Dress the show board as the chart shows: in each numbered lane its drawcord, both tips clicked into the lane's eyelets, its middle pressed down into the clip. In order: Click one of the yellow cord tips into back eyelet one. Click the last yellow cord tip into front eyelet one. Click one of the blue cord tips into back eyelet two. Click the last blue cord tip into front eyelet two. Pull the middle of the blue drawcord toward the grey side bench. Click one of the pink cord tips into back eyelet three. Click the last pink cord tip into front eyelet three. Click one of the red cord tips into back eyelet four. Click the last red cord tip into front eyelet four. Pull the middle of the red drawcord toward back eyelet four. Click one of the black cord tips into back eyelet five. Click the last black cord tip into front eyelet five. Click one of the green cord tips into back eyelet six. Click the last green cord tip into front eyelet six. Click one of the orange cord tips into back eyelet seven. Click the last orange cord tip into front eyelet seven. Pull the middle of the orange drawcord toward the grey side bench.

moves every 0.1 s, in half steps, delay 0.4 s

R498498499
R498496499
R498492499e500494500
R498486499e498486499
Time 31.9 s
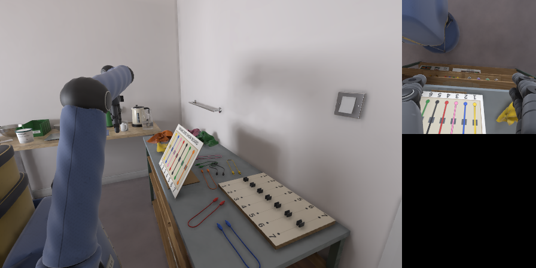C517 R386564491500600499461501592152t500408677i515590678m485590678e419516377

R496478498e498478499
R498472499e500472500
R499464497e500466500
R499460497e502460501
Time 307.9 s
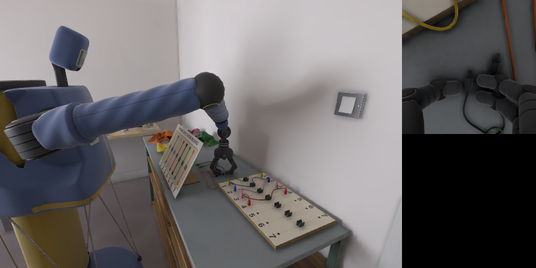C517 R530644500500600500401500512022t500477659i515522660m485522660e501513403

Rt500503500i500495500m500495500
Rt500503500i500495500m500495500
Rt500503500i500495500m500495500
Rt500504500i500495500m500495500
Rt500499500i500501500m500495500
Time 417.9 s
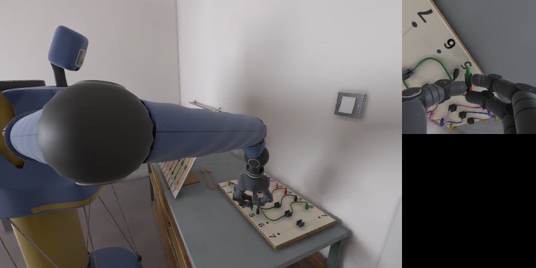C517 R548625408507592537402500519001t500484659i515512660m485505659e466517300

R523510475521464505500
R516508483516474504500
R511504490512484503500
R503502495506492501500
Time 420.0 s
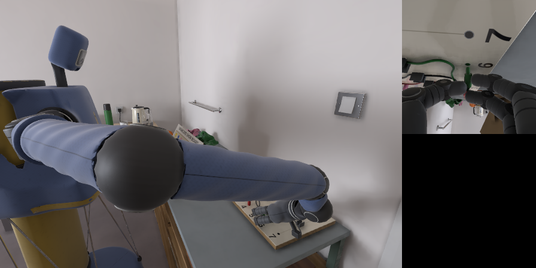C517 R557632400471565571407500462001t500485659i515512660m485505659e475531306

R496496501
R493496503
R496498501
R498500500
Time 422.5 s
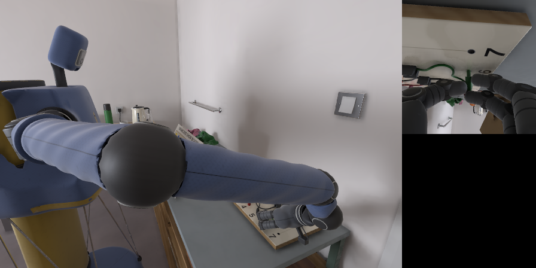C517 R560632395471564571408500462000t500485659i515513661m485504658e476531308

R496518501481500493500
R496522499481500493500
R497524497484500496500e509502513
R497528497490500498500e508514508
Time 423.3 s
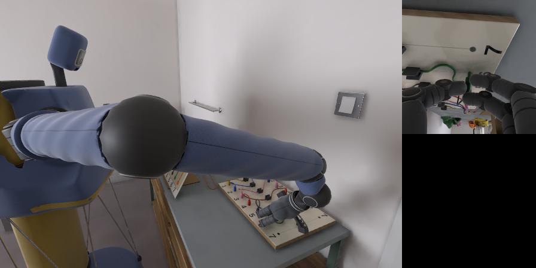C517 R561633395478580556408501462000t500485659i515510659m485500653e477522311

R492524498500500502500
R492520498
R492518500
R492510498
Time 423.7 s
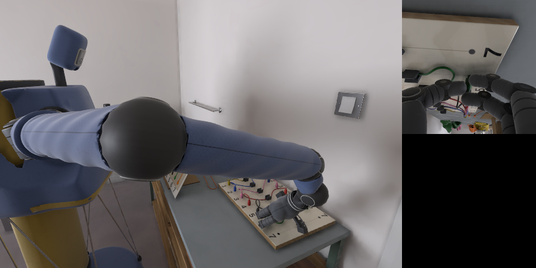C517 R561634395479581555407501462000t500484659i515509659m485498652e477523311

R494502499
R493502496
R493504496
R492510498
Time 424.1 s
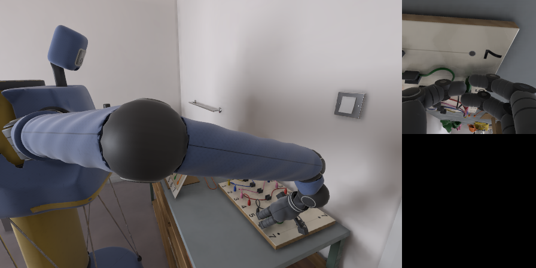C517 R561634394478581555407501462000t500484659i515509659m485498651e477523310

R493516503
R493520503
R493520503
R493518503
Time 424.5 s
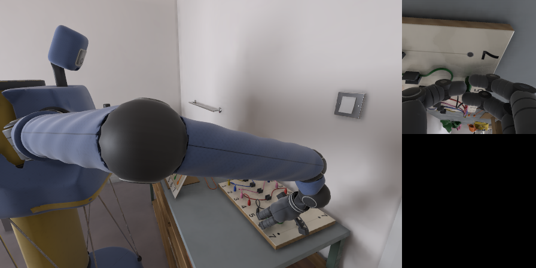C517 R561634393478581555407501462000t500484660i515509659m485500654e476523310

R495516505
hold
hold
R495510503t500503498i500501500m500505506
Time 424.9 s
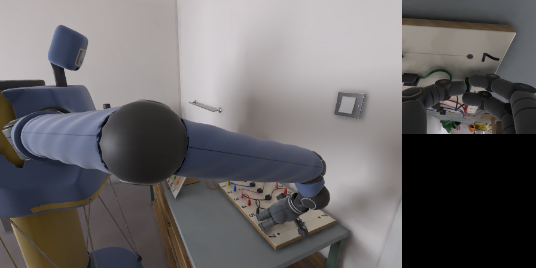C517 R560635393478581555407501462000t500484659i515509659m485500654e476523310

R493506503t500498499i500506501m500512507
R493502504t500493499i500512501m500516506
R495494503t500492500i500512501
R495478503m500522507
R497464503498498500500m500523507
R508452508491494496500m500514503
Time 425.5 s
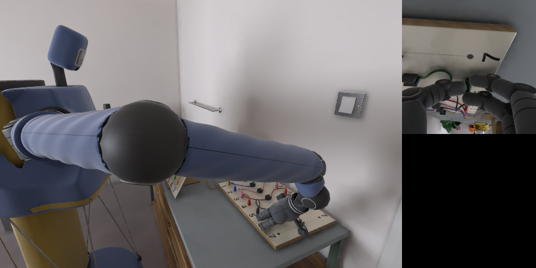C517 R561635393478581555407501462000t500484659i515510659m485501653e476523310

R523454516481490491500m500502500e530460556
R538466523474486488500m500496499e545464581
R549482526466482486500e554470601
R562490531458478480500e559470621
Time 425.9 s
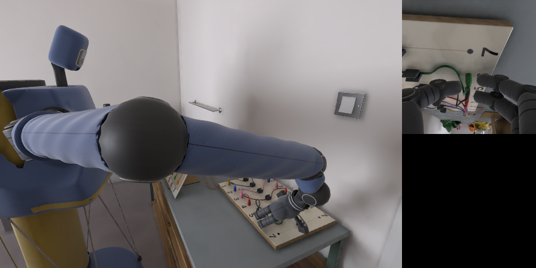C517 R560632393478581554407500462023t500477659i515522660m485523660e476521310

R570492535453474474500
R564490532457476473500m500499500
R553490527463480475500e531478596
R539492517472484479500e522498563
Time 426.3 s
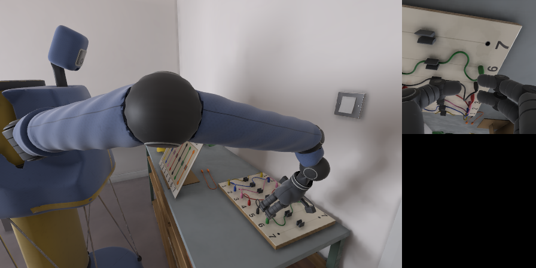C517 R568625397481590538411501454024t500476659i515522660m485524660e483513324

R526496512481490485500e517510541
R513498507490494491500
hold
hold
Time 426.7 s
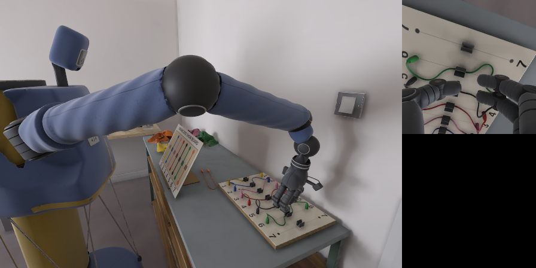C517 R582624402493599509420500440024t500476659i515522660m485523660e491505346

hold
hold
hold
R498498501
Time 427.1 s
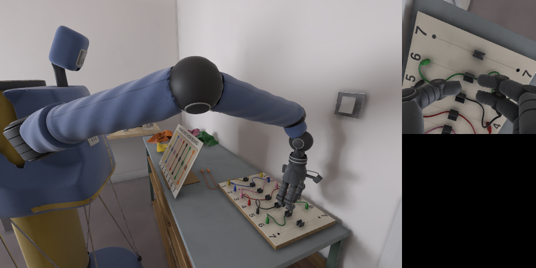C517 R586624403500600500424500435024t500476659i515522660m485523660e493505351

R498500501
hold
hold
hold
R498512501
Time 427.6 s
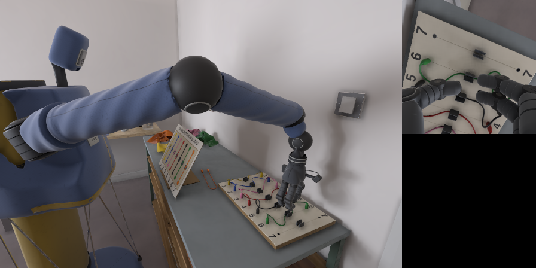C517 R586624403500600500424500435024t500476659i515522660m485523660e493505351

R498530501
R498542501
R498540501
R496532501
R498522501
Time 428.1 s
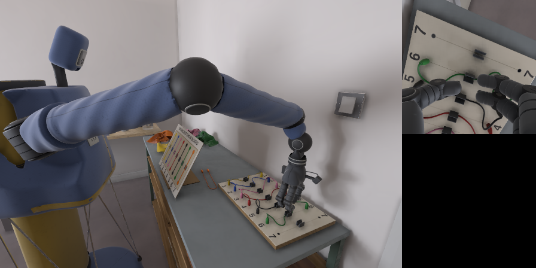C517 R586627403500600500424500435024t500476659i515522660m485523660e493506351

R498518501
R498516501
R498508501
hold
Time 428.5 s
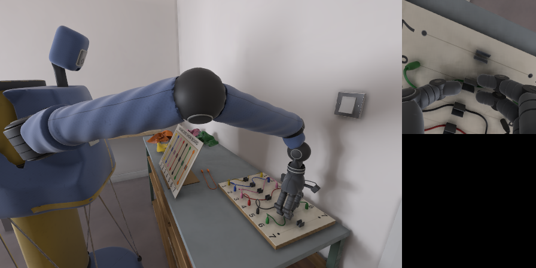C517 R586635403500600500424500435024t500476659i515522660m485523660e494511351

hold
R498480500
R498458500t500501499i500498499m500498499
R498432501t500501500i500499500m500499500
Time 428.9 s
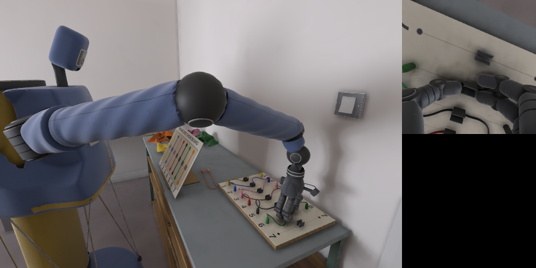C517 R586638403500600500424500435023t500476658i515522660m485523660e495513351

R495416505
R489410514500492500500
R477420529500480500500e490452516
R459448552500464502500e491456520
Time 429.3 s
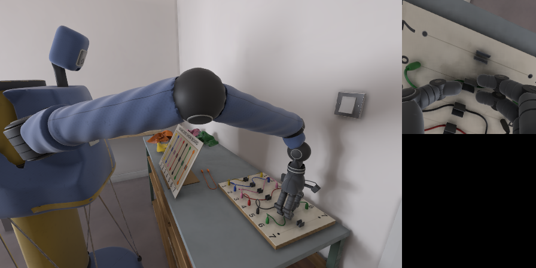C517 R586633403500600500424500435022t500477658i515522660m485522660e494511350

R444474571500450502500
R435492581498444501500
R435494581500442500500
R435496581500442500500
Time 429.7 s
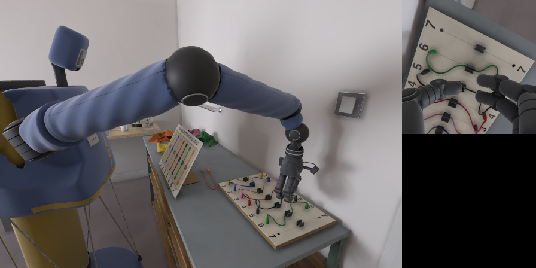C517 R583616407501600500430501428022t500477658i515521660m485522660e491501350

R433496581500442500500
R429498590501438502500
R426496593501434502500e509502531
R423496599500430500500e509502533
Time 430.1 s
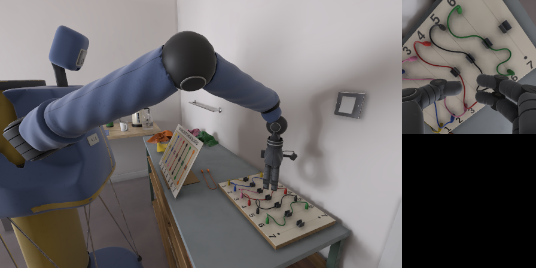C517 R570614423501600500465500406022t500477658i515521660m485522660e489493354

R418496604500426500500e507492547
R417496606500424502500e504480561
R415496605501426502500e500474568
R418498604501428502500e500476570
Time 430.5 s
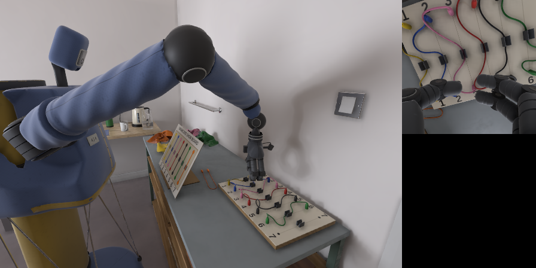C517 R555614442500600500511500401022t500477658i515521660m485522660e489489360

R421498600502428500500
R426500595500432500500
R427504592500434500500
R429510590501436502500
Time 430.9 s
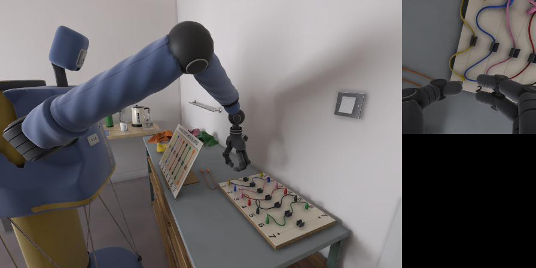C517 R537614464500600500561499421022t500477658i515521660m485522660e489485372

R430518588501438502500
R439528576500448500500
R450536562500458500500
R468538538502472500500
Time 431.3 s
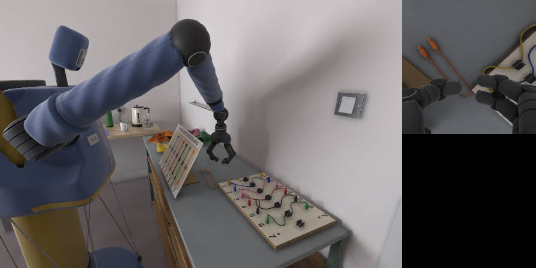C517 R522615483501600499592499460022t500477658i515521660m485522660e488480388

R485532519502486500500
R495518505
R498504501
hold
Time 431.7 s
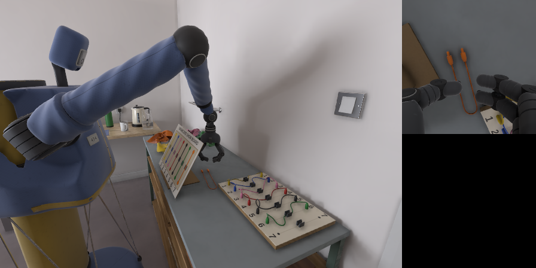C517 R510622498500600499600500495022t500477658i515521660m485522660e488480403

hold
R498514501500504500500
R496534499500506500500
R496554499500508500500
